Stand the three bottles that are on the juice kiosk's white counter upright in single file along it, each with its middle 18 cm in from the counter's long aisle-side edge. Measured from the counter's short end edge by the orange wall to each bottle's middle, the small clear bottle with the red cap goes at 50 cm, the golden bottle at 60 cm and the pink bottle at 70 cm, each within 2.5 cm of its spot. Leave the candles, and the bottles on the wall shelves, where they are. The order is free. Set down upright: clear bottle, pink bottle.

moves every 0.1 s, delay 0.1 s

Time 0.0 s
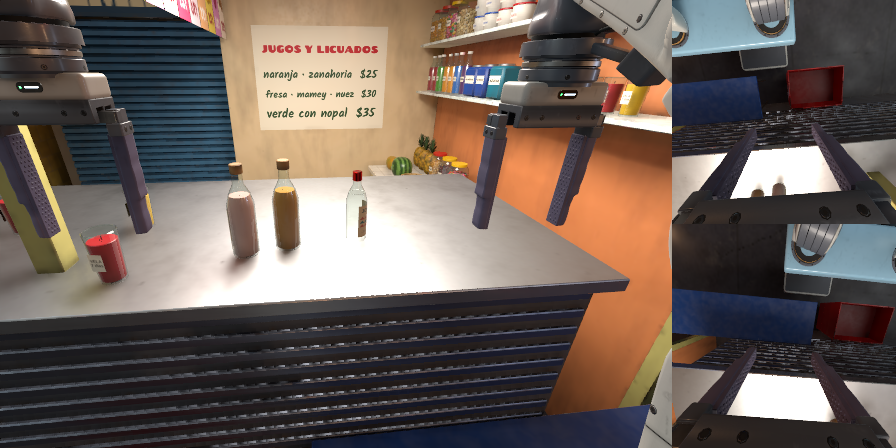C525 R551537332500600500401500490080e543510269 L437535324500600500401500490080e448510262

hold
R499500504501500500500
R496501510504500500500
R492503523508499501500
R487505538514498502500
R483507552519498502500
R480508563522499503500
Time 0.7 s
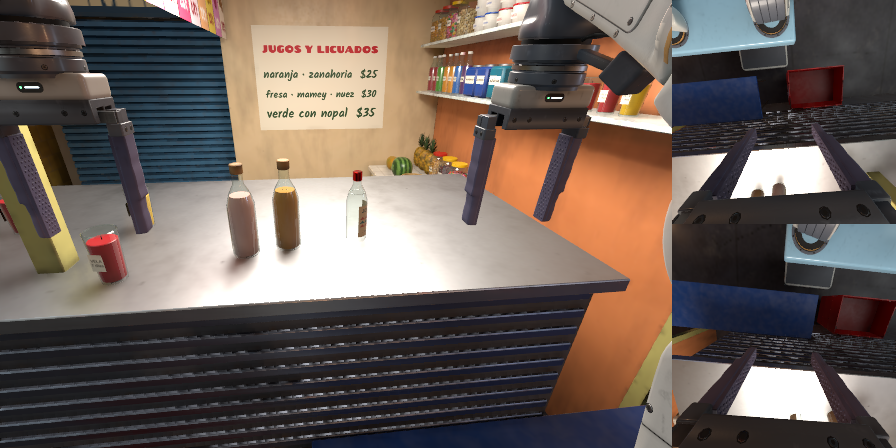C525 R548538340499600509401500489080e542510270 L437535324500600500401500490080e448510262

R477508568524500503500
R476507571526500503500
R476507571527500503500
R476506571527500503500
R476506571526501504500
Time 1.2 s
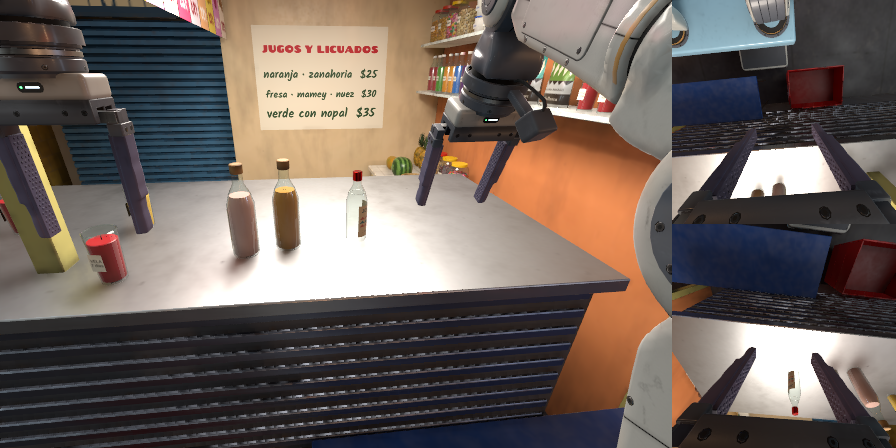C525 R540542367496591541401500488080e542510273 L437535324500600500401500490080e448510262

R476505571526501504500
R477505571527501503500
R477504570527500503500
R477505570527500503500
R476504569527499503500
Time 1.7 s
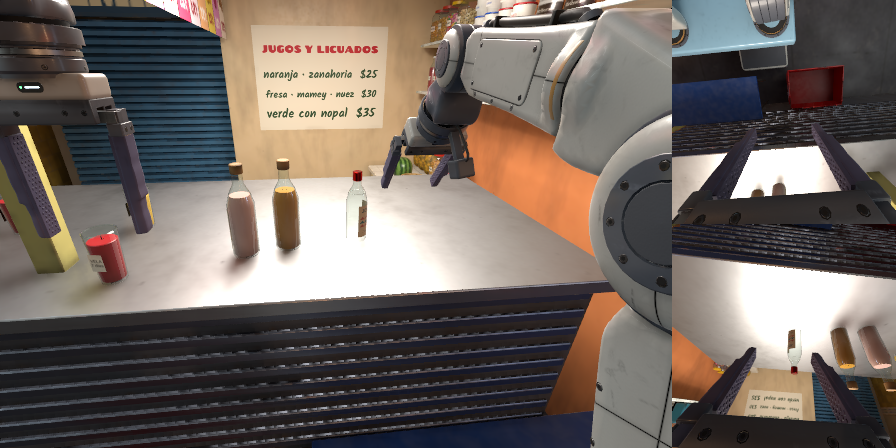C525 R531544395493571570401500489080e540511279 L437535324500600500401500490080e448510262

R476504569527499503500
R476504569527498503500
R476504569526498503500
R476505569526498504500
R477505564524498504500
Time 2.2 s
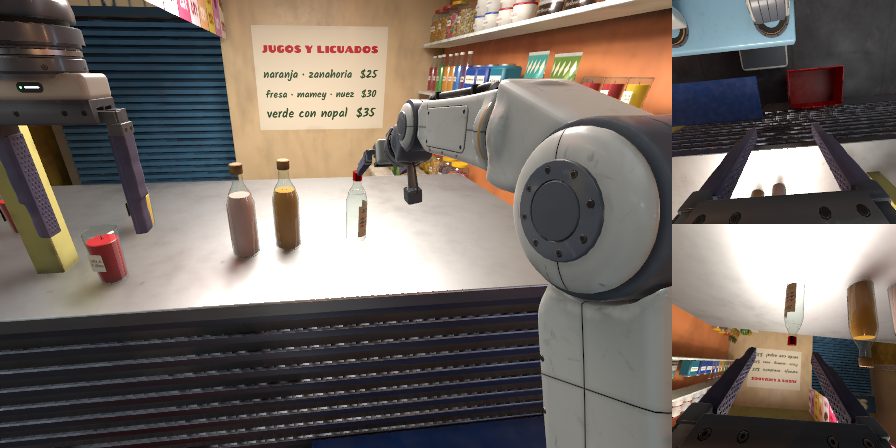C525 R521546422489543590401500488080e537517294 L437535324500600500401500490080e448510262

R480506558522498503500
R484506546517498502500
R490506533512499501500
R494504520
hold
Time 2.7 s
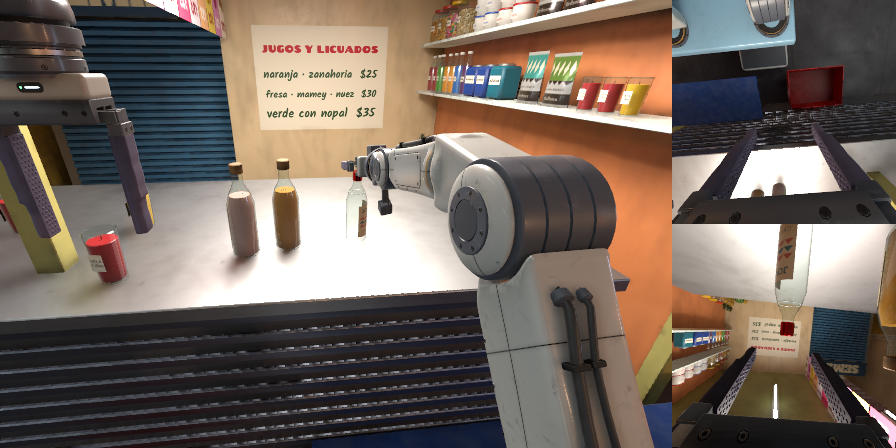C525 R515548442486520597401500485080e534525309 L437535324500600500401500490080e448510262

hold
hold
hold
R499506503
R498514506
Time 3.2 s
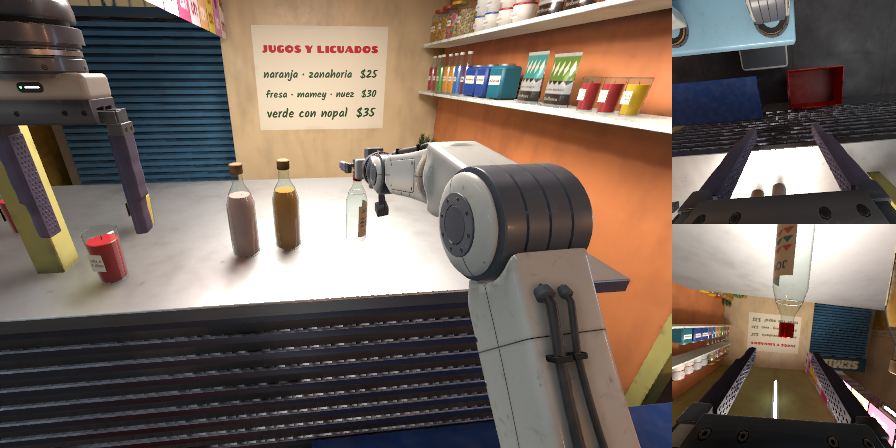C525 R514548444486518597401500485080e534526310 L437535324500600500401500490080e448510262

R497528512
R497540517
R497549521
R497553522
R497550521
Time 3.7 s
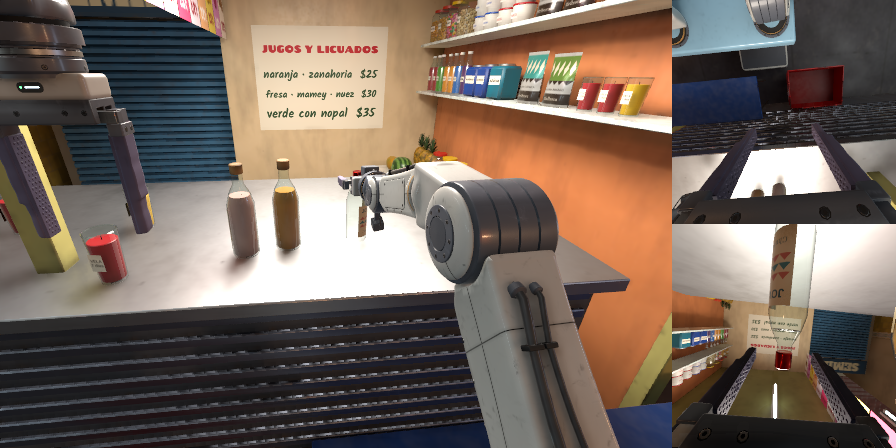C525 R513563450486518597401500485080e533533318 L437535324500600500401500490080e448510262

R497543518
R498533514
R498523509
R499513505
hold
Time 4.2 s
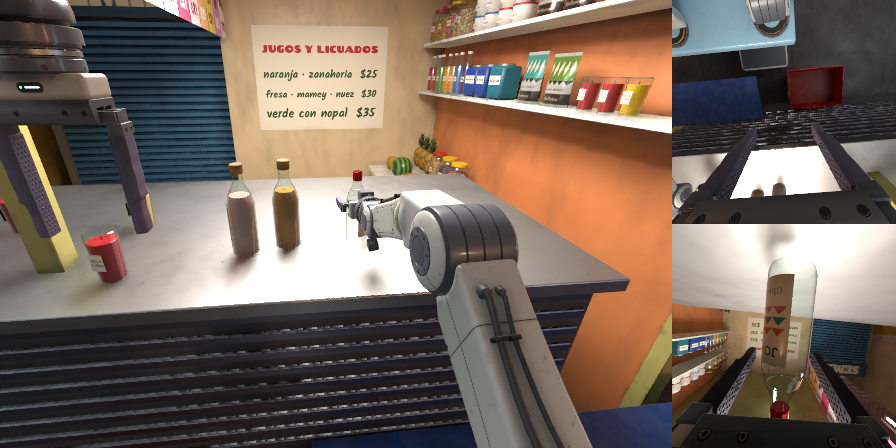C525 R512576456486518597401500485080e532541325 L437535324500600500401500490080e448510262

hold
R500500500500500500460
R500500500500500500460
R500500500500500500460
R500500500500500500490
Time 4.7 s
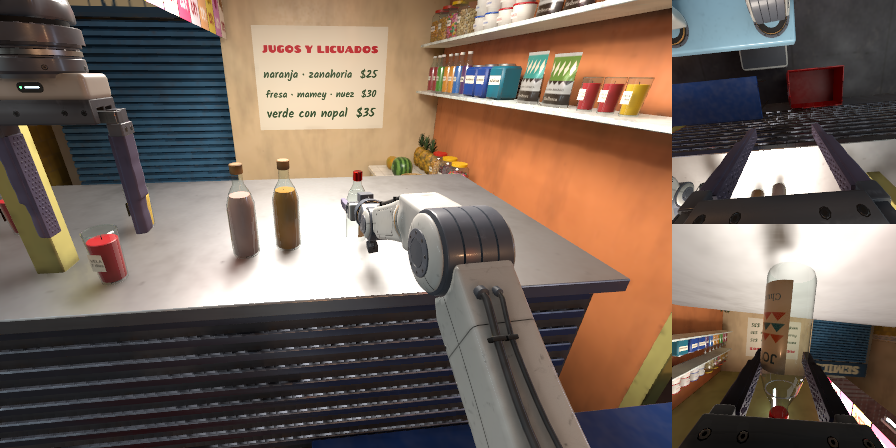C525 R512577456486518597401500485053e532541325 L437535324500600500401500490080e448510262

R500499500500500500490
R500495500500500500490
R500489500
R500483500
R500477500
R500482499
R500488499
hold
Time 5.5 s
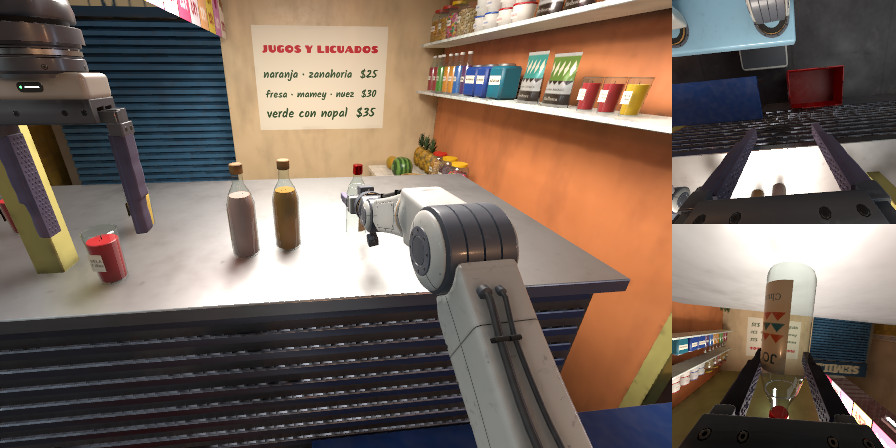C525 R512572456486518597401500485053e532540324 L437535324500600500401500490080e448510262

hold
hold
hold
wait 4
R503499497
R507500494
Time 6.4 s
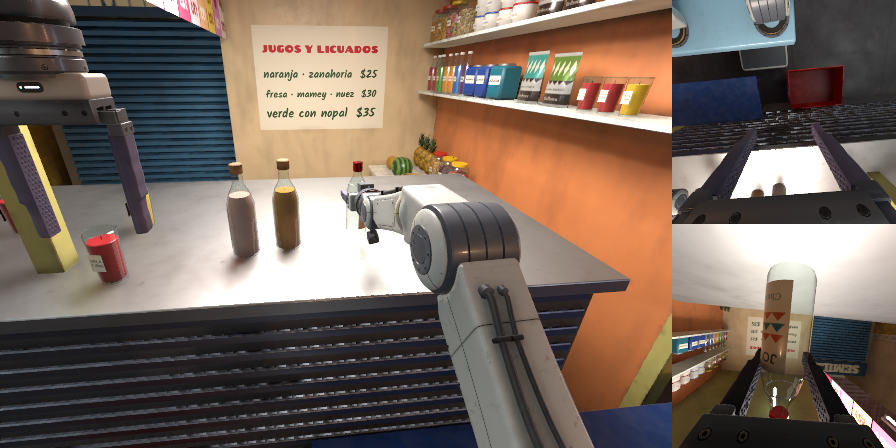C525 R512571456486518597401500485053e532539324 L437535324500600500401500490080e448510262

R516500489500502500500
R524500483500503500500
R533499477500505500500
R539499472500505500500
R540499470500506500500
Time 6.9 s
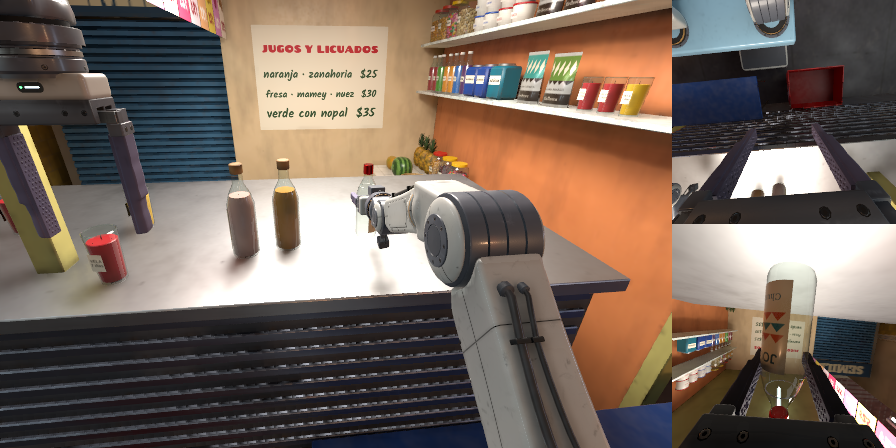C525 R522571449490518598401500489053e535533318 L437535324500600500401500490080e448510262

R539500471500506500500
R533502475500505500500
R527505481500504500500
R518510487
R512514492500502500500
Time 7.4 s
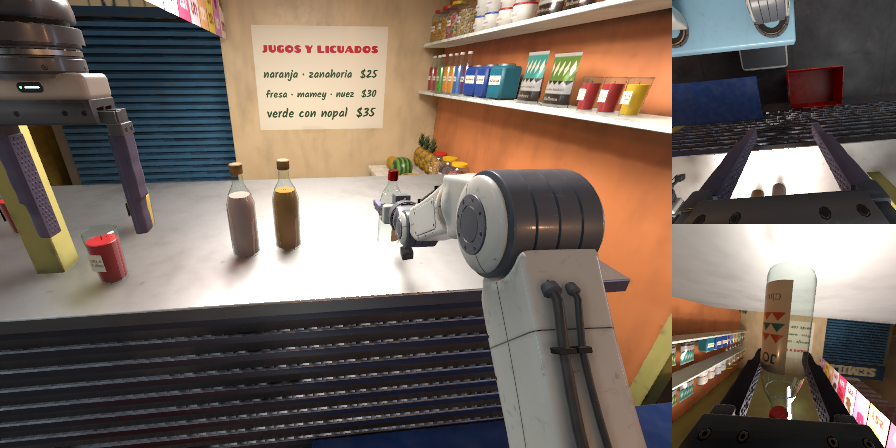C525 R534573440496518598400500496053e539527312 L437535324500600500401500490080e448510262

R506514495
R503511497
hold
hold
hold
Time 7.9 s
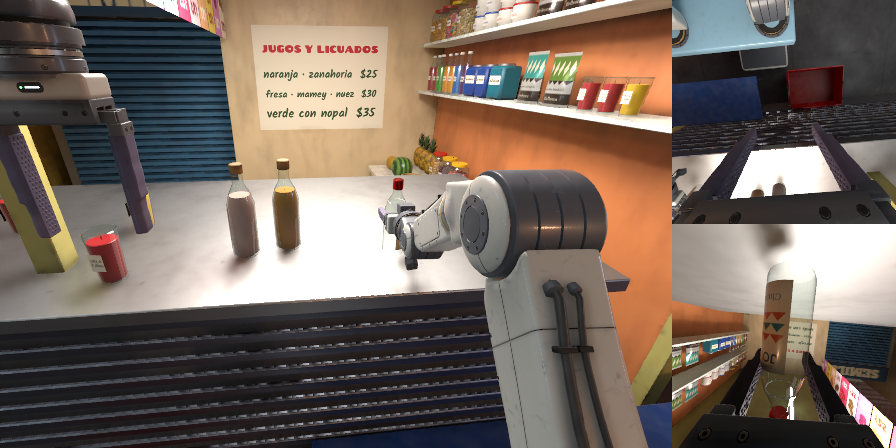C525 R536577438497518598400500497053e540528313 L437535324500600500401500490080e448510262

hold
hold
R500501500500500500527
hold
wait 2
R500499497
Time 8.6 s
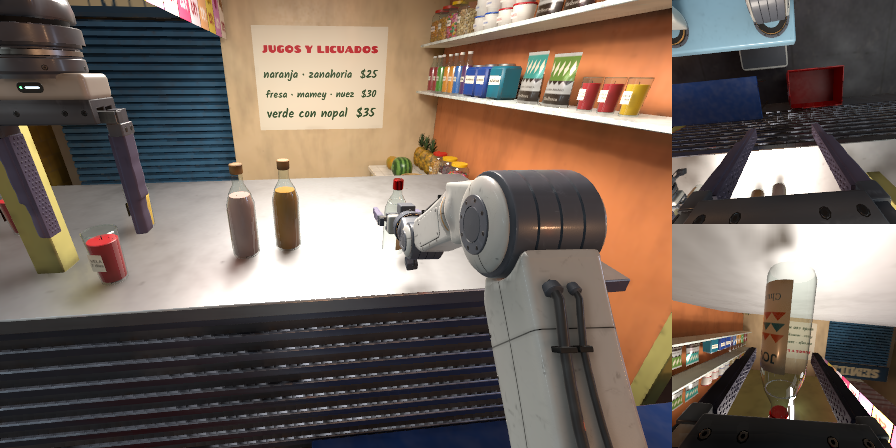C525 R536577439497518598400500497080e540528313 L437536324500600500401500490080e448510262

R500494494
R500485487
R500475479
R501469474
R501467473
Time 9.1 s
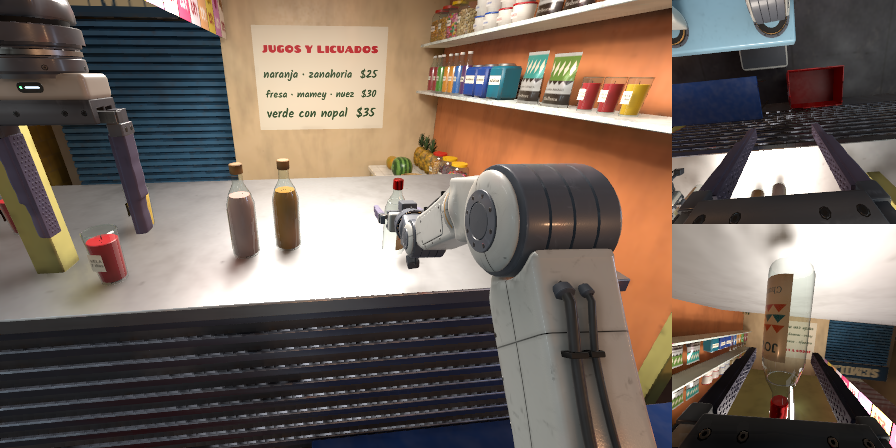C525 R536572434497518598400500497080e540523307 L437535324500600500401500490080e448510262

R500469475
R497473479500499500500
R492475483
R486476487500497500500
R478476489500496500500
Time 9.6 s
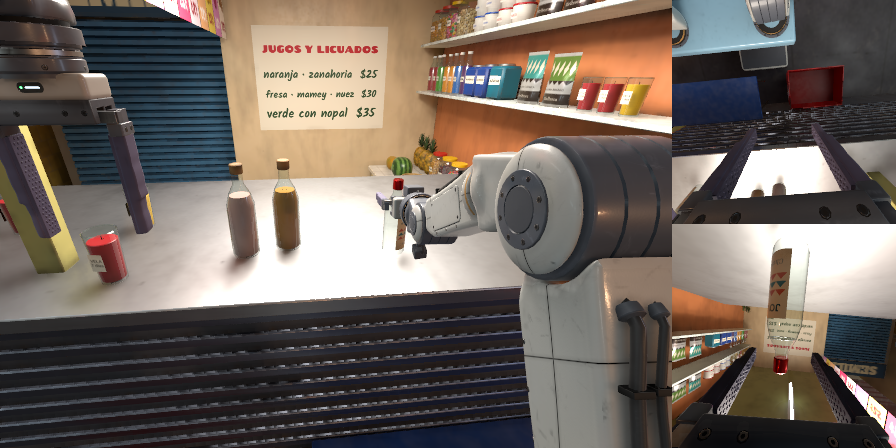C525 R535561425496518598400500496080e540517296 L437535324500600500401500490080e448510262

R470474491501494500500
R463474494501493501500
R457474497501493501500
R454475499501492500500
R452477500501492500500
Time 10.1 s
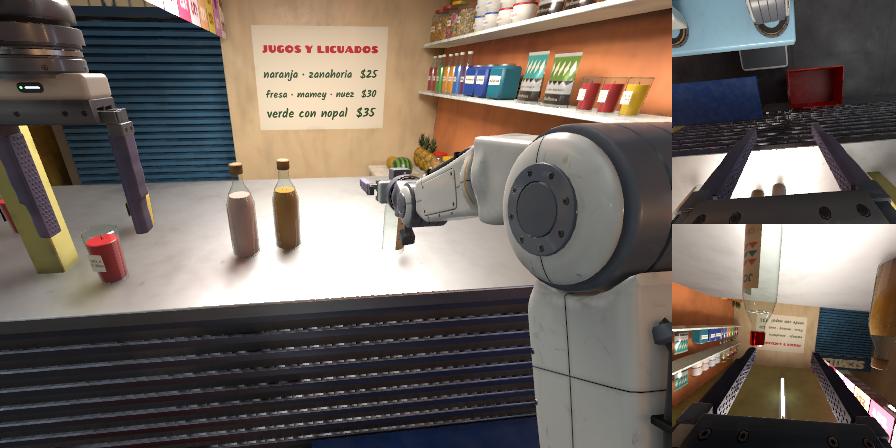C525 R522551423488517598401500488080e537515292 L437535324500600500401500490080e448510262

R451479502501491500500
R451481504501492500500
R450483505501492500500
R449485506501492500500
R448488508501492500500
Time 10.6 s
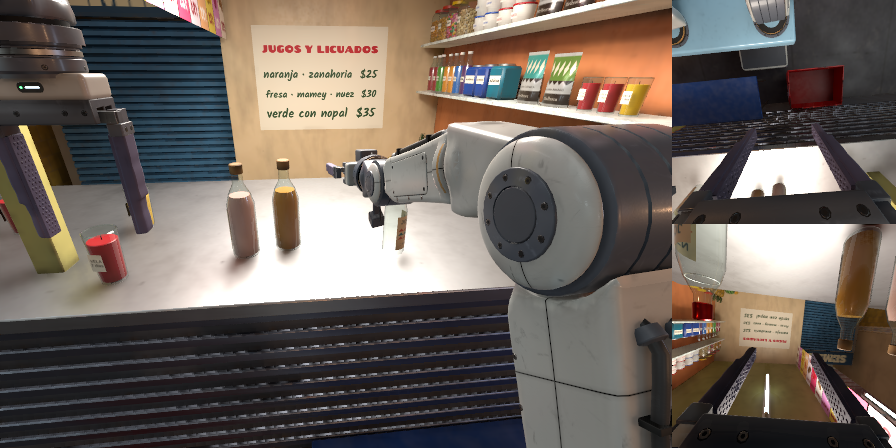C525 R503543424477515596403500477080e533517294 L437535324500600500401500490080e448510262

R449490509501492501500
R448492511501492501500
R449493512501492501500
R451495513501493500500
R454497513501494500500
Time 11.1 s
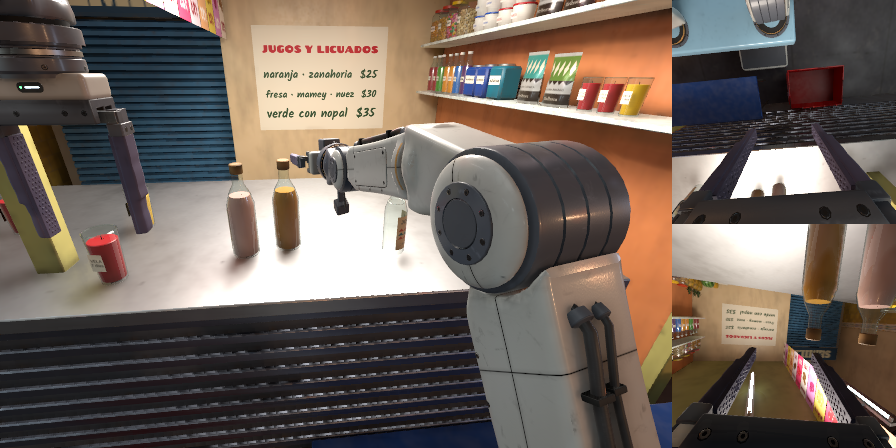C525 R482539428467514593406500467080e527521301 L437535324500600500401500490080e448510262

R462500512501495500500
R473502511
R484503508
hold
R496500502
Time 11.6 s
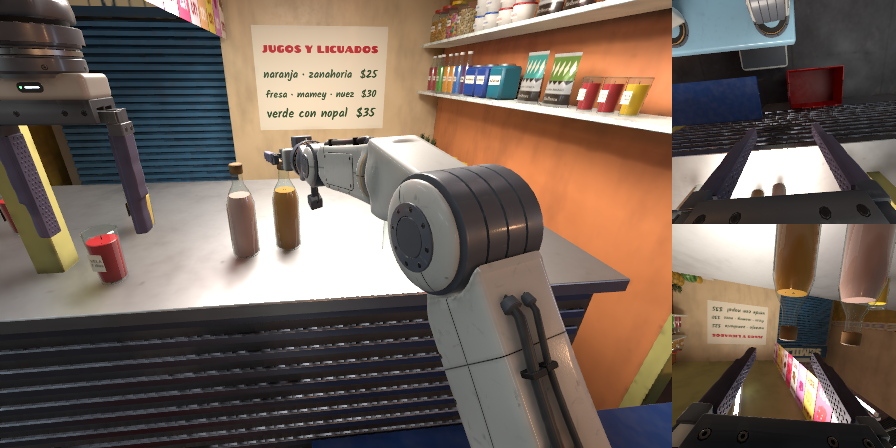C525 R470539433462514592408500462080e522526307 L437535324500600500401500490080e448510262

hold
hold
hold
R500505501
R499512503
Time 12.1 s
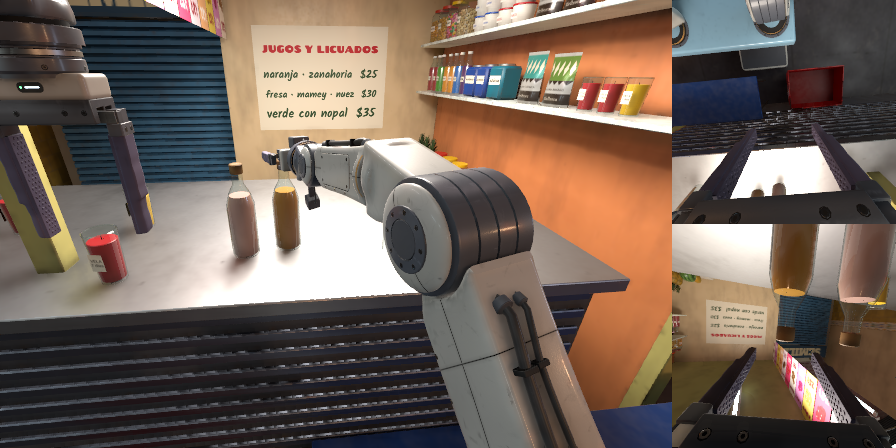C525 R470540433462513592408500462080e522527307 L437535324500600500401500490080e448510262

R497524508
R496535512
R494544515
R493549517
R493551518
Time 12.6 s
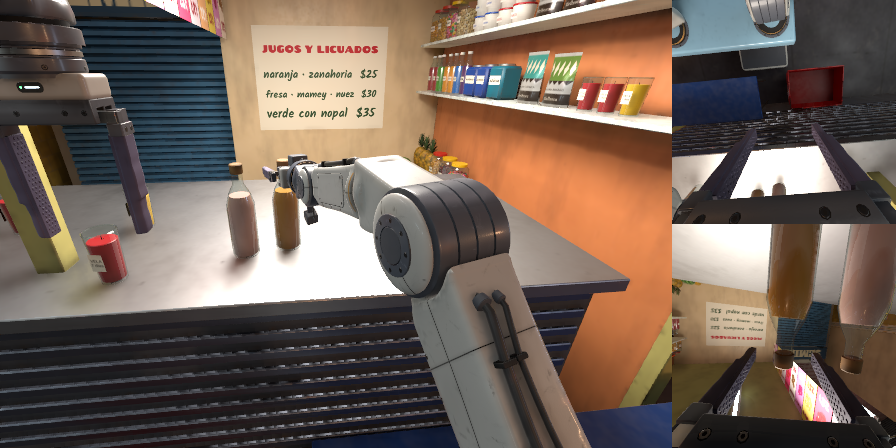C525 R468553438462513592408500462080e520532313 L437535324500600500401500490080e448510262

R493550517
R494545515
R495538513
R496528509
R497519507
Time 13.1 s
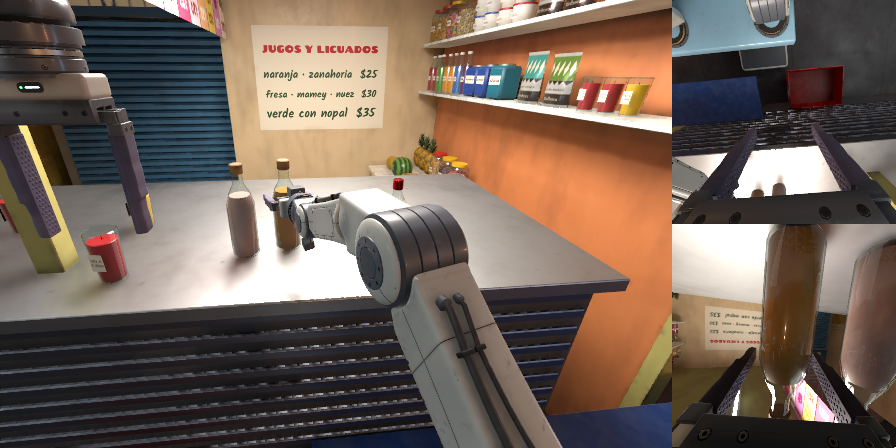C525 R466570444462513592408500462080e517541320 L437535324500600500401500490080e448510262

R498510504
hold
hold
R500500499500500500460
R500500499500500500460
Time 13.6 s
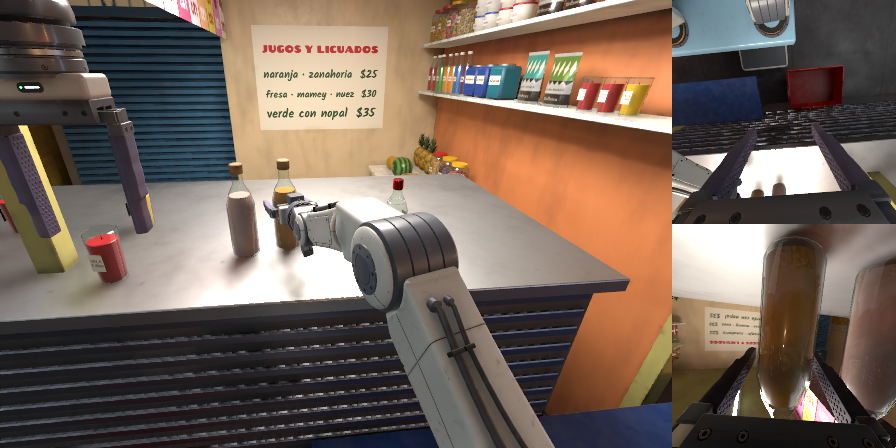C525 R465573445462513592408500462068e516543322 L437535324500600500401500490080e448510262

R500500500500500500460
R501500500500500500490
R500499500500500500490
R500495500500500500490
R500489500
R500483500
R500477499
R501479499
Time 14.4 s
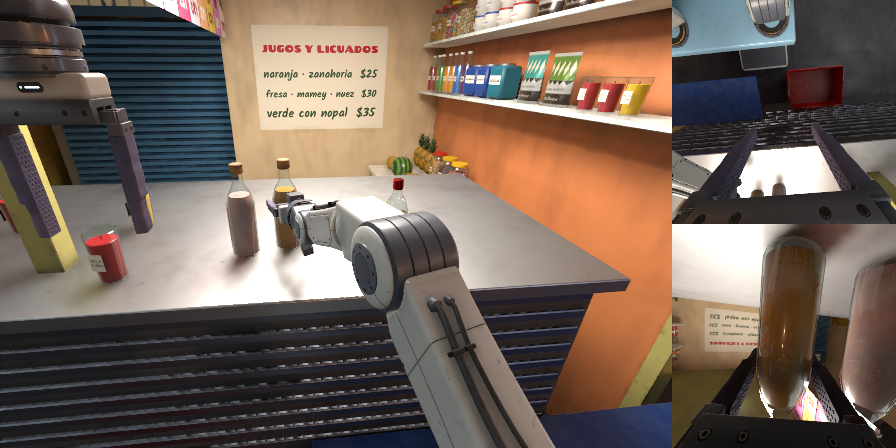C525 R465571445462514592408500462065e516542321 L437535324500600500401500490080e448510262

R501486499
hold
hold
hold
hold
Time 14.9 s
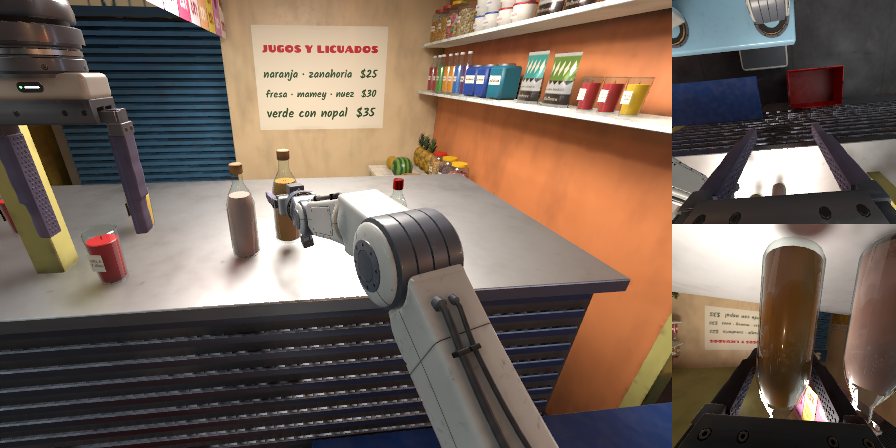C525 R465567445462513592408500462065e517541320 L437535324500600500401500490080e448510262

R504499499
R509500497500501500500
R520500496500502500500
R531499493500504500500
R543498491500505500500
R551498489500507500500
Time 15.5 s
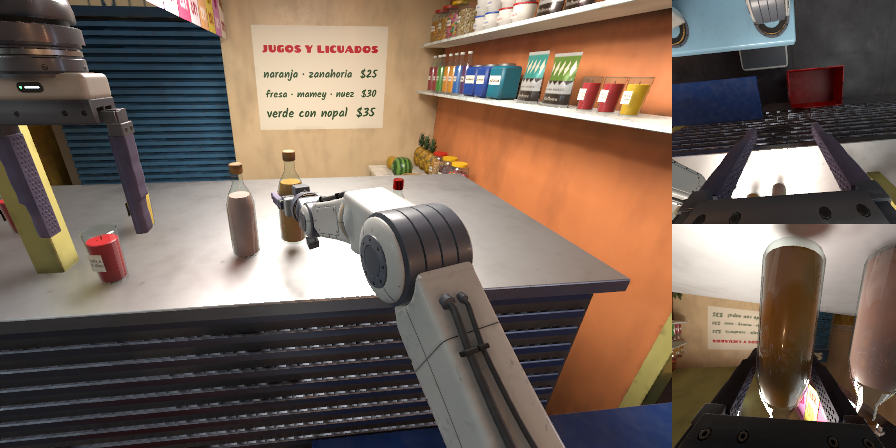C525 R472567443465513593407500464065e520537318 L437535324500600500401500490080e448510262

R557498489500508500500
R558498489500508500500
R559498489500508500500
R558499489500508500500
R552501489500508500500
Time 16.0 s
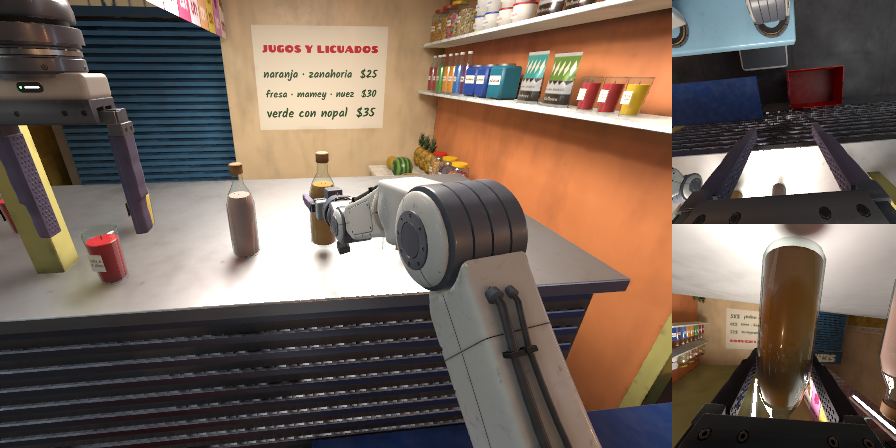C525 R494567439474513596403500474065e528529312 L437535324500600500401500490080e448510262

R545505491500507500500
R533510494500505500500
R522514496
R512513497500502500500
R506511498
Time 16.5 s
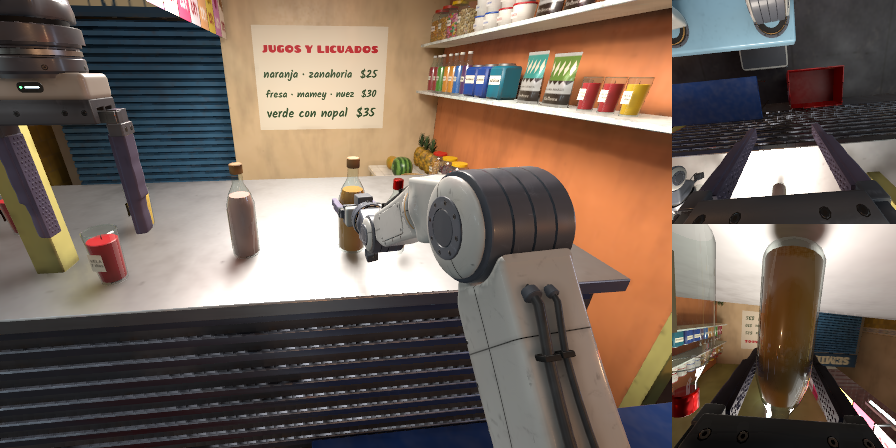C525 R509571436481513597402500481065e532527311 L437535324500600500401500490080e448510262

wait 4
R500499500
hold
hold
hold
R500500500500500500515
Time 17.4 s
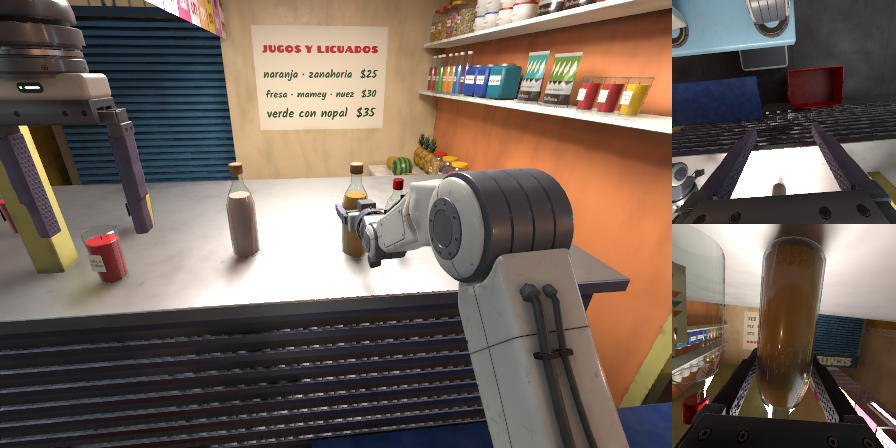C525 R510573436482513598402500482065e532527311 L437535324500600500401500490080e448510262

hold
hold
hold
R500499498
R501496494
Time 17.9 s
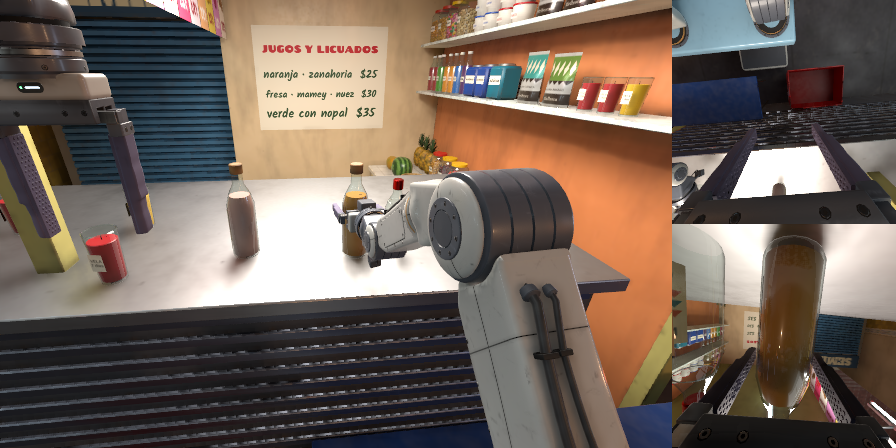C525 R510573436482513598402500482080e532527311 L437536324500600500401500490080e448510262

R502489488
R504479481
R505470475
R505465472
R504466472
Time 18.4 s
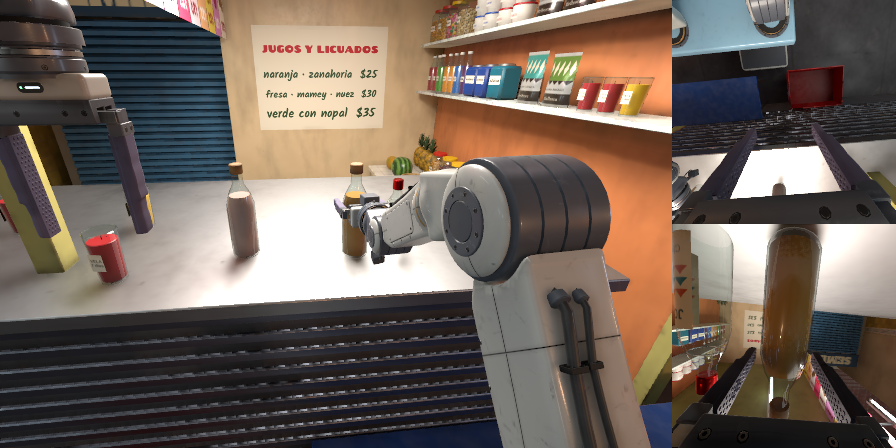C525 R511564429482513598402500482080e534521303 L437535324500600500401500490080e448510262

R501471475
R497475479500499500500
R491477482500498500500
R483478484500496500500
R475479484500495500500
